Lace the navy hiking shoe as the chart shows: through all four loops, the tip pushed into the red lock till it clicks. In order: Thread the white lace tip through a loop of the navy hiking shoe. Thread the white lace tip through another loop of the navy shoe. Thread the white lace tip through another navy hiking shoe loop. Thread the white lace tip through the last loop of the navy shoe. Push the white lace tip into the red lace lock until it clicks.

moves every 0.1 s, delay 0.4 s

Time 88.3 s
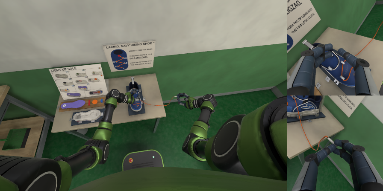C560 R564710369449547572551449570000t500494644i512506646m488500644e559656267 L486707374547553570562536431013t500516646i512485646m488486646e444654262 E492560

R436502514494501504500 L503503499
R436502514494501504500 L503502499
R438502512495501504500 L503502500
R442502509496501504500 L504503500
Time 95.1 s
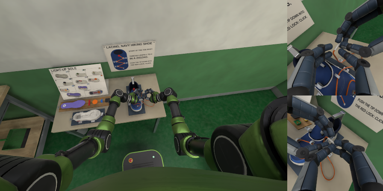C560 R504713379446552566559467574000t500494644i512506646m488500644e551656271 L495714378557546568561531427014t500517645i512485646m488486646e446650274 E492560

hold
Lt500499499
hold
L500499499
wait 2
L500499499t500496500i500504500m500504500
hold
Lt500496500i500504500m500505500
Lt500496500i500504500m500505500
Lt500496500i500504500m500505500
Lt500496500i500504500m500505500
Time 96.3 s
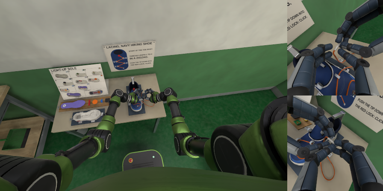C560 R504713379446552566559467574000t500494644i512506646m488500644e551656271 L495714379557546568561531427009t500514645i512487646m488487646e446650274 E492560

Lt500498500i500505500
Lt500497499i500502499m500502499
Lt500493497i500506498m500505498
Lt500488495i500509496m500507497
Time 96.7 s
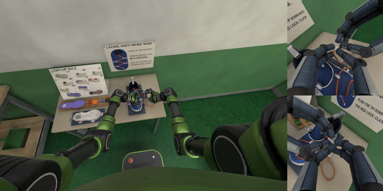C560 R504713379446552566559467574000t500494644i512506646m488500644e551656271 L495714379557546568561531427000t500509645i512491647m488494647e446650274 E492560

Lt500488495m500507497
Lt500489495i500510496m500506497
Lm500506497
hold
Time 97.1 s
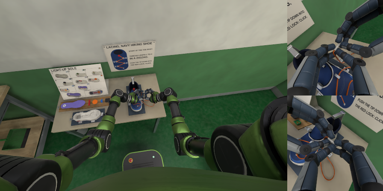C560 R504713379446552566559467574000t500494644i512506646m488500644e551656271 L495714379557546568561531427000t500507645i512492647m488497646e446650274 E492560

Lm500506497
Lt500489494
Li500511495
hold
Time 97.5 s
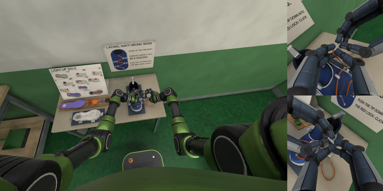C560 R504713379446552566559467574000t500493644i512506646m488500644e551655271 L495714379557546568561531427000t500506645i512492647m488498645e446650274 E492560

hold
Rt500507497i500491496m500496498
Rt500501500i500499500m500499500
Rt500499500i500501500m500502500
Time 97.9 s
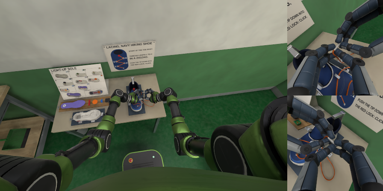C560 R504713379446552566559467574000t500493644i512506646m488499644e551655271 L495714379557546568561531427000t500505644i512493647m488498645e446650274 E492560

Rt500498500i500502500m500503500
Rt500497499i500503499m500504499
Rt500494500i500506500m500509501
Rt500493500i500507500m500510502
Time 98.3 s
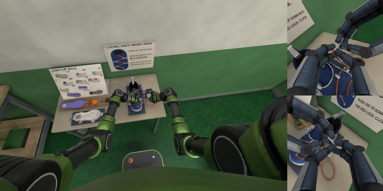C560 R504713379446552566559467574000t500491645i512508647m488501644e551656271 L495714379557546568561531427000t500505644i512493647m488498645e446650274 E492560

Ri500504500m500509502
Rt500498500i500502500
Rm500503501
R501499499t500500501m500502501 L499499499
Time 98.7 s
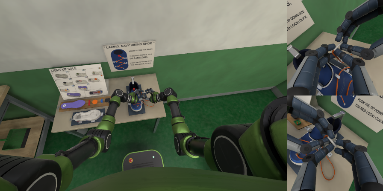C560 R504713379446552566559467574008t500486645i512513646m488508645e551656271 L495714379557546568561531427000t500505644i512493647m488498645e446650274 E492560

R504498498 L498499499
R507498498 L495499498
R509497497498500499500 L490500496499499500500
R505497496495499497500 L481502494497498499500
R495497495490497495500 L471504491495497498500
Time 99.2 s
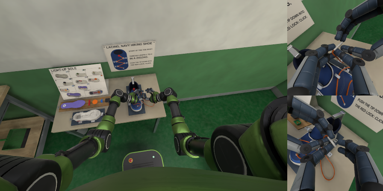C560 R505713379446552566559467574013t500484645i512514646m488514646e551656271 L495714379557546568561531427000t500505644i512493647m488498645e446650274 E492560

R484498496486496494500 L461507488492496498500
R475500496482495493500 L454509485490495498500
R470501496480494492500 L451510484490494498500
R469502496479494491500 L451511485490494497500
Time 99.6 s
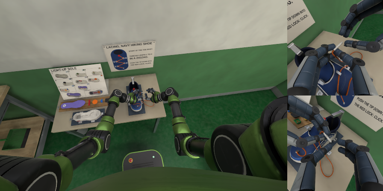C560 R507712378447555564558468575013t500484646i512514646m488514647e551655272 L491715378557547567562529427000t500505644i512493647m488498645e444651272 E492560

R471502496481494491500 L457511488491495498500
R474503496483495492500 L466511494493496498500
R478504496485496494500 L477512500495497499500
R482505497487497495500 L486513506
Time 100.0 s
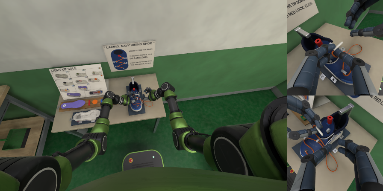C560 R499713376449571548551480584013t500484646i512514646m488514647e548653282 L476718373554553565567520428000t500505644i512493647m488498645e440652269 E492560

R486505498490497496500 L492511508
R489504498493498497500 L495508507
R493503498495499498500 L498505503
L499502500
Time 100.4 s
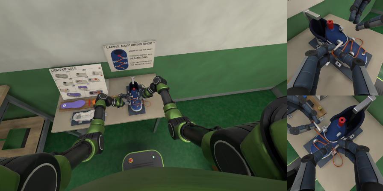C560 R490715375454584528545495589013t500484646i512514646m488514647e543648292 L464723372552557563571512430000t500505644i512493647m488498645e437650272 E492560

hold
hold
hold
hold
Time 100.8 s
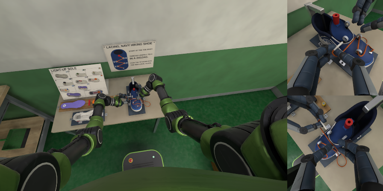C560 R487717374456587521543500590013t500484646i512514646m488514647e540645297 L463725373552557563571512430000t500505644i512493647m488498645e436649276 E492560

L501499500
R500499499501500499500 L502499500501499499500
R499500499501501498500 L503500499501499497500
R498500499501501497500 L504500498501498496500
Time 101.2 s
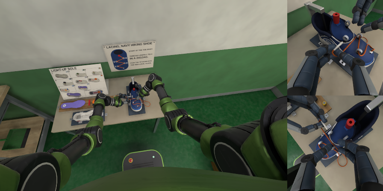C560 R487717374456587521543500590013t500484646i512514646m488514647e540645297 L463725374552557563571512431000t500505644i512493647m488498645e435649276 E492560

R497500499501502496500 L504500499501498496500
R497500499501502495500 L505500499501498495500
R496501499501502495500 L506500499501498495500
R496501499501502494500 L506500499501498495500
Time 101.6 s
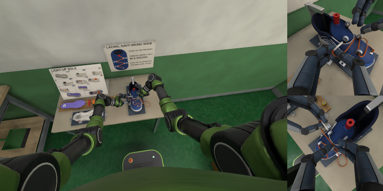C560 R486717374458588522544498590013t500484646i512514646m488514647e540645297 L464726374553556564572511431000t500505644i512493647m488498645e435648277 E492560

R494501499501503492500 L507500499501499496500
R492501499502505490500 L508499499501500496500
R491502499502506488500 L509499499501501496500
R490503499503506486500 L509498500501501496500
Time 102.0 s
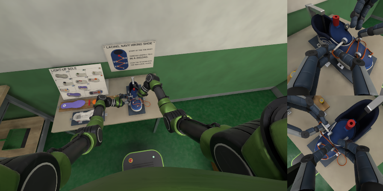C560 R485718374464590524545495589013t500484646i512514646m488514647e539645296 L465726374554552566574507433000t500505644i512493647m488498645e435648277 E492560

R490504500503506487500 L509498500501501497500
R490504500502505488500 L508498500500501497500
R492504500502504491500 L506499499500501498500
R494504500501502494500 L504499499
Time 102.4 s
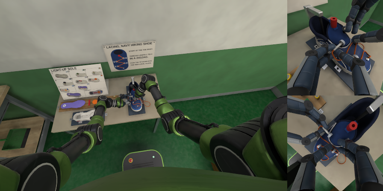C560 R482719375478594527550487586013t500484646i512514646m488514647e535645296 L468726374557549566574504433000t500505644i512493647m488498645e435647280 E492560

R498505500
R499504500
hold
R501501500
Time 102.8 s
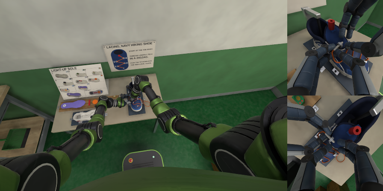C560 R480720375491595530552479583013t500484646i512514646m488514647e531644297 L470726374559547566574503433000t500505644i512493647m488498645e436646282 E492560

hold
hold
hold
hold
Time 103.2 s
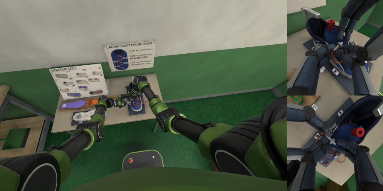C560 R479722375491595530552478583013t500484646i512514646m488514647e531643298 L470725375559547566574503432000t500505644i512493647m488498645e436646282 E492560

hold
R502499499
R503499499
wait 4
L504499499500500501500
L504498499500499503500
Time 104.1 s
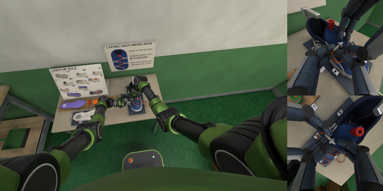C560 R480722375491595530552478583013t500484646i512514646m488514647e531643297 L470725375559547566574503432000t500505644i512493647m488498645e436646282 E492560

L504498499499498504500
R501499499 L504497499499498505500
R500499499 L503497499499498505500
L503497499500498505500
L502497499500498504500
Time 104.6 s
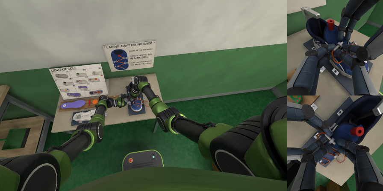C560 R480722375491595530552478583013t500484646i512514646m488514647e531643297 L471725374557549566574504433000t500505644i512493647m488498645e437647279 E492560

hold
Rt500499500 L502498499
hold
Rt500498500
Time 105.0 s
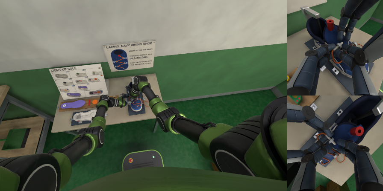C560 R480722375491595530551478583012t500485645i512514646m488514647e531643297 L471725374552553567575508435000t500504643i512492647m488498645e438649275 E492560

hold
Rt500497501
hold
R500499499499501500500t500497501 L502499499501500500500
R500499499498501500500t500497501 L502499499503500500500
R499499499497501499500t500496501 L501499499504500500500
R499499499497500499500 L501499499505500501500
R500499499497500499500 L501499499504499501500
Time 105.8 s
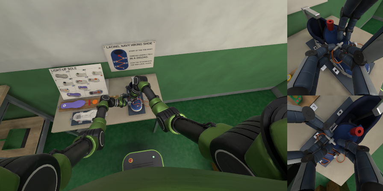C560 R480722375491595530552479583012t500486645i512514646m488514647e531643297 L471725374552553567576509435000t500504643i512492647m488498645e438650274 E492560

L501499500503499501500
hold
L501499499501500500500
R500500499
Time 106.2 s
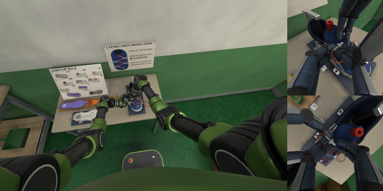C560 R480722375492596526552481584013t500484645i512514646m488514647e530641300 L471725374551549570576513436000t500504643i512492647m488498645e438650273 E492560

Rt500499500
hold
Rt500504500i500497500m500496500
Rt500505500i500496500m500495500
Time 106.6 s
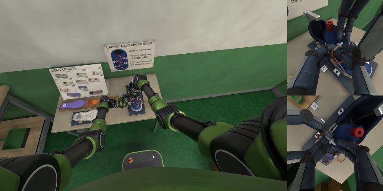C560 R480722375492596526552482584014t500483646i512514646m488514647e529641300 L471725374551549571576513436000t500504643i512492647m488498645e438650273 E492560

Rt500505500m500495500
Rt500505500i500496500m500495500 Lt500494498i500508497m500504499
R501499499t500506500i500496501m500495500 Lt500498500i500505498m500502500
Rt500506500i500496501m500495500 Lt500497499i500506498
Rt500506500i500495500 Lt500495498i500507497m500504498
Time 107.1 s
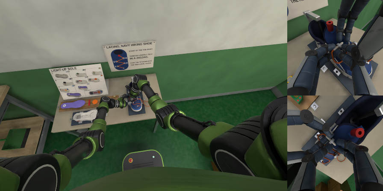C560 R479722375492596526552482584007t500487646i512511646m488510647e529641301 L471725374551548571576513436000t500504643i512492647m488498645e438650273 E492560

Rt500504497i500497498m500497498 Lt500494497i500509496
Rt500510494i500492495m500493496 Lt500493497i500510496m500506498
Ri500491495 Lt500492496m500506497
Rt500506497i500493497m500497498 Lt500491495i500511495m500507496
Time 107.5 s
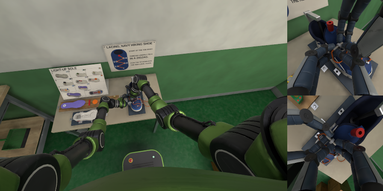C560 R479722375492596526552482584000t500492647i512508648m488505647e529641301 L471725374551549571576513436000t500504644i512492647m488497646e438650273 E492560

Rm500497499
Lt500494498i500508497m500504499
Lt500496499i500507498m500502500
Li500507497m500503499
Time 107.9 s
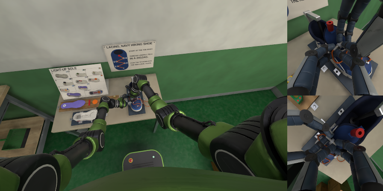C560 R479722375492596526552482584000t500494644i512508646m488502645e529641301 L471725374551549571576513436000t500504644i512492647m488498645e439650272 E492560

Lt500494497i500509496m500505498
Lt500493496i500510495m500506497
Lt500494497i500508496m500504498
Lt500501499i500502498m500498499
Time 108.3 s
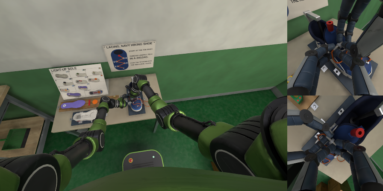C560 R479722375492596526552482584000t500493644i512508646m488502645e529641301 L471725374551549571576513436000t500504644i512491647m488497646e439650272 E492560

Lt500509502i500496500m500490501
Lt500511502i500494500m500488501
L502499499t500513502i500494500
Lt500513503i500496500m500495501
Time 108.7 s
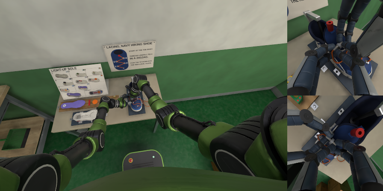C560 R479722375492596526552482584000t500493644i512508646m488502645e529641300 L471725374551549571576513436000t500504644i512491647m488497645e438650272 E492560

Lt500513503i500499500
Lt500514504
R502499499 Lt500514504
R504499499 L504499498t500515504
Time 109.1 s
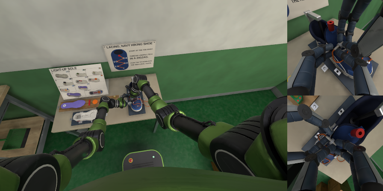C560 R480722375493596526552482584000t500493644i512508646m488502645e530641300 L471725374551549571576513436006t500509643i512485647m488486647e439650272 E492560

R506498499 L503498496t500516505
R510498500 L502497495t500516505
R512497501 L501496494t500516505
R514497501 L500496493t500513504
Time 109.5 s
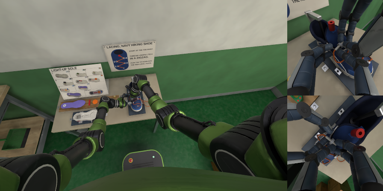C560 R480722375493596526552482584000t500493644i512508646m488502645e530641300 L470725375551549571576513436008t500511643i512485647m488485647e439650272 E492560

R514497500503501500500 L497495494t500495499
R513497499507501499500t500507497i500492496 L495494494t500490497
R512498498512502498500t500510496m500495498 L495493494t500491497
R511496498516503498500t500508497i500493497m500497498 L495492495
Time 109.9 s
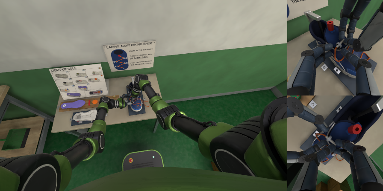C560 R483721376492596526552482584000t500493645i512507646m488502645e531642300 L469724373551549571576513436024t500527648i512485647m488485647e438651270 E492560

R510495496519504498500t500506498m500498499 L496492495t500498500
R510494495519504498500t500505498 L496492494
R509495495517503498500 L497493495t500499500
R507496496514502498500 L498494496
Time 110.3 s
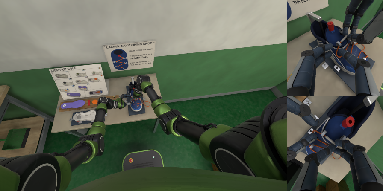C560 R487720376494593537553472580000t500494644i512508646m488502645e534647292 L468722371551549571576513436014t500517645i512485647m488485647e438652267 E492560

R504497498m500497499 L499496498
R502498499505501499500
hold
hold
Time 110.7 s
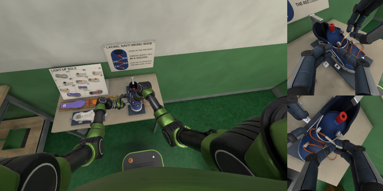C560 R490718376499583556555454570000t500493645i512508646m488502645e538652281 L466720370551549571576513436013t500516646i512485647m488485647e438653265 E492560

hold
hold
hold
hold
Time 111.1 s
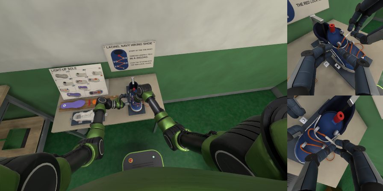C560 R490718375499581558555452568000t500493645i512508646m488502645e539653278 L466719370551549571576513436013t500516645i512485647m488485647e438653264 E492560

R500500499
R499500499
hold
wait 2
R503499498 L501498499
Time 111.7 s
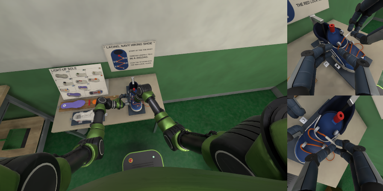C560 R490718375499581558555452568000t500493645i512508646m488502645e539653278 L466719370551549571576513436013t500516645i512485647m488485647e438653264 E492560

R506499498 L502496499499500501500
R510498498 L504492499497500503500
R513496498 L506489500496499504500
R516496497 L507487500495499505500
R517496496 L508486500495499506500
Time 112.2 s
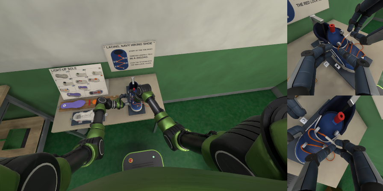C560 R490718375499581558555452568000t500493645i512508646m488502645e539653278 L466719370551549571576513436013t500516645i512485647m488485647e438653264 E492560

R517496496 L510486501494500507500
R517496497 L512487501493499508500
R518496497 L513488501491499509500
R518497497 L514489501491499510500
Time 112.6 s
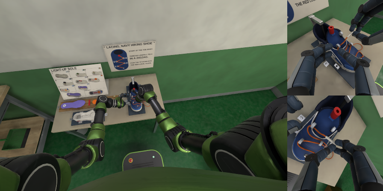C560 R494717375499581558555452568000t500493645i512508646m488502645e542654276 L468716370548554569576514436013t500516645i512485647m488485647e440654262 E492560

R518496497 L514489501490499510500
R517496497 L514489501491499510500
R514496497 L512490501492499508500
R512497498 L510492501493499507500
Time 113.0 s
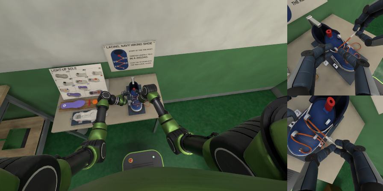C560 R500716374499581558555452568000t500493645i512508646m488502645e544655273 L472712371542565564575515435013t500516645i512485647m488485647e441654263 E492560

hold
hold
R501499499
hold
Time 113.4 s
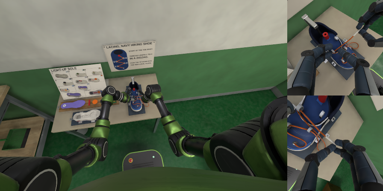C560 R505715373499581558555452568000t500493645i512508646m488502645e545655271 L476709371534575557574517435013t500516645i512485647m488485647e443653266 E492560

hold
hold
R502498499
R505498498 L501499499
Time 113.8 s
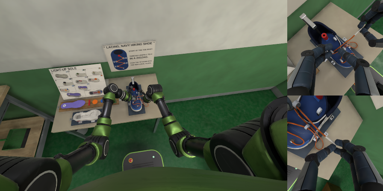C560 R507715373499581558555452568000t500493645i512508646m488502645e546655271 L477709371531578555574517434013t500516645i512485647m488485647e444653266 E492560

R509497498
R513497497
R515497496
R516497496 L501498499500500501500
R517496497
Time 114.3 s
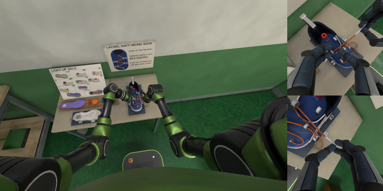C560 R509714373499581558555452568000t500493645i512508646m488502645e546655270 L477709371531578555574516434013t500516645i512485647m488485647e444653266 E492560

R517496497 L501498499499500501500
R517496497i500491496
R518496497 L501499499
R517496497 L501499499499500501500
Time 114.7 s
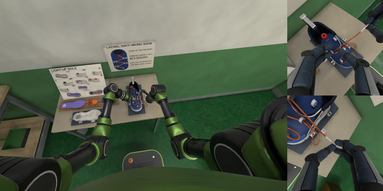C560 R514713372499581558555452568000t500493645i512508646m488502645e548656268 L477708372531578555574517434013t500516645i512485647m488485647e444653266 E492560

R518496496 L501498499
R517496496 L501498499
R517496497 L501498499
R517496497 L501498499499500501500
